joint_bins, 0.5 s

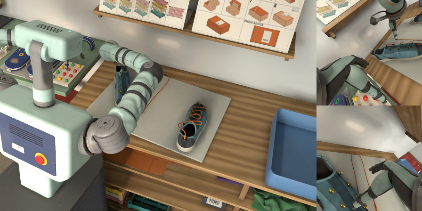R joints 110 27 -88 78 104 -113 164, 613 -17 154, 11 9 -99, 65 -76 0, 81, tips 13 -11 103, 18 89 104, 4 90 105. L joints 81 92 -62 128 88 -59 71, 506 226 202, 4 -17 -99, -97 24 -8, 81, tips 13 10 103, 18 -89 104, 3 -90 105. Torso joints 167. Base. Camera -445 -619 1123, 66 28 -70, 43 -90 5

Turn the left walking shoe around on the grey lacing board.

126 69 130 37 122 133 106 255 128 128 128 128 128 128 128 128 128 108 189 128 142 159 173 121 255 128 128 128 128 128 128 128 128 128 128 128 128 128
